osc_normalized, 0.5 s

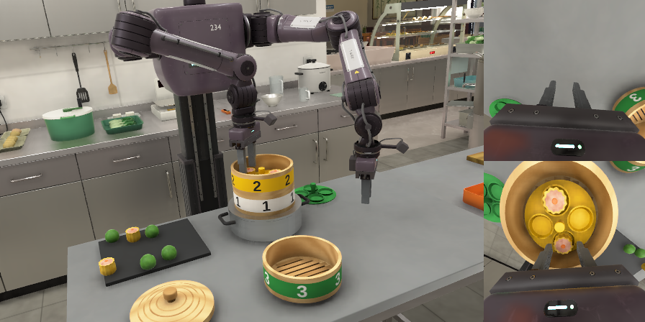R 362 16 189, 0 0 -100, 64 -77 0, 48. L 567 277 104, 0 0 -100, 71 -71 0, 33. Base. Camera 1375 -390 584, -88 34 -33, 38 92 -8

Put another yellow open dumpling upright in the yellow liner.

[0.066, -0.440, 0.330, 0.002, -0.006, -0.322, 0.12, 0.000, 0.000, 0.000, 0.000, 0.000, 0.000, 0.39, 0.000, 0.000, 0.000]
